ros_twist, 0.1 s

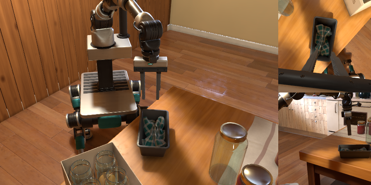R 677 159 951, 9 2 -100, -25 -97 -4, 46. Camera 1534 -47 1540, -82 15 -55, 17 98 1

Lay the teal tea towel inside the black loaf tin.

finished: true
